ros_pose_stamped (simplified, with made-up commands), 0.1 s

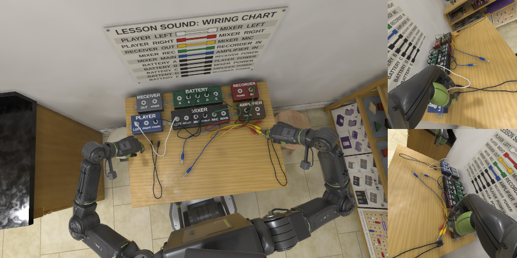R 338 -361 1077, 0 2 -100, 66 75 2, 5, tips 15 32 124, 16 61 125, 7 44 74, -10 40 66, -22 39 60. L 444 210 1006, -11 -2 -99, -23 97 1, 7, tips 15 -31 124, 16 -62 125, 6 -44 74, -10 -40 66, -22 -39 60. Base. Camera 283 -8 1965, 21 -5 -98, -26 -96 0
right_pose: {position: {x: 0.3378, y: -0.3611, z: 1.0769}, orientation: {x: -0.351, y: -0.936, z: -0.010, w: 0.003}}
right_gripper: {position: 0.0053}
right_thumb: {thumb_x: 0.0150, thumb_y: 0.0323, thumb_z: 0.1240}
right_index: {index_x: 0.0157, index_y: 0.0613, index_z: 0.1255}
right_middle: {middle_x: 0.0065, middle_y: 0.0438, middle_z: 0.0742}
right_ring: {ring_x: -0.0097, ring_y: 0.0398, ring_z: 0.0661}
right_little: {little_x: -0.0216, little_y: 0.0389, little_z: 0.0597}
left_pose: {position: {x: 0.4436, y: 0.2098, z: 1.0060}, orientation: {x: 0.118, y: -0.991, z: 0.002, w: 0.056}}
left_gripper: {position: 0.0069}
left_thumb: {thumb_x: 0.0146, thumb_y: -0.0312, thumb_z: 0.1242}
left_index: {index_x: 0.0155, index_y: -0.0624, index_z: 0.1252}
left_middle: {middle_x: 0.0063, middle_y: -0.0438, middle_z: 0.0744}
left_ring: {ring_x: -0.0097, ring_y: -0.0402, ring_z: 0.0660}
left_little: {little_x: -0.0216, little_y: -0.0392, little_z: 0.0599}
base: {forward: 0.0000, left: 0.0000, turn_left: 0.000}

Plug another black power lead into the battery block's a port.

right_pose: {position: {x: 0.3379, y: -0.3611, z: 1.0770}, orientation: {x: -0.351, y: -0.936, z: -0.010, w: 0.003}}
right_gripper: {position: 0.0056}
right_thumb: {thumb_x: 0.0156, thumb_y: 0.0316, thumb_z: 0.1244}
right_index: {index_x: 0.0156, index_y: 0.0616, index_z: 0.1255}
right_ring: {ring_x: -0.0098, ring_y: 0.0398, ring_z: 0.0661}
right_little: {little_x: -0.0214, little_y: 0.0389, little_z: 0.0598}
left_pose: {position: {x: 0.4217, y: 0.1983, z: 0.9736}, orientation: {x: 0.025, y: -1.000, z: -0.002, w: -0.009}}
left_gripper: {position: 0.0071}
left_thumb: {thumb_x: 0.0147, thumb_y: -0.0310, thumb_z: 0.1243}
left_index: {index_x: 0.0150, index_y: -0.0627, index_z: 0.1252}
left_middle: {middle_x: 0.0063, middle_y: -0.0437, middle_z: 0.0744}
left_ring: {ring_x: -0.0097, ring_y: -0.0402, ring_z: 0.0661}
left_little: {little_x: -0.0215, little_y: -0.0392, little_z: 0.0600}
